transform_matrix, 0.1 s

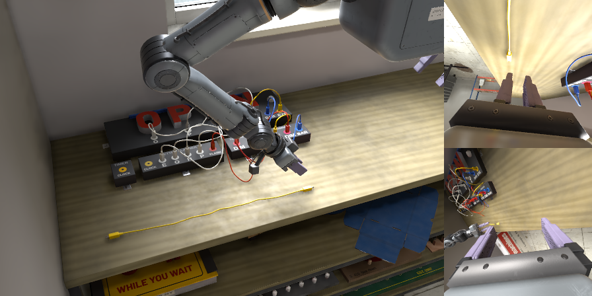R 209 -319 240, 13 51 -85, -18 -83 -53, 94. L 161 134 44, -1 -66 -75, 100 -7 5, 25. Base. Camera -694 686 897, 74 -27 -62, -34 -94 0
right matrix: 0.975 -0.178 0.133 0.209 -0.222 -0.829 0.513 -0.319 0.019 -0.530 -0.848 0.240; gripper: 0.094
left matrix: 0.088 0.996 -0.010 0.161 0.747 -0.073 -0.661 0.134 -0.659 0.051 -0.750 0.044; gripper: 0.025
base: 0.000 0.000 0.000

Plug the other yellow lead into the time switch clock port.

right matrix: 0.975 -0.178 0.134 0.210 -0.222 -0.829 0.513 -0.319 0.019 -0.530 -0.848 0.240
left matrix: 0.031 0.999 -0.022 0.139 0.704 -0.037 -0.709 0.127 -0.709 0.007 -0.705 0.027
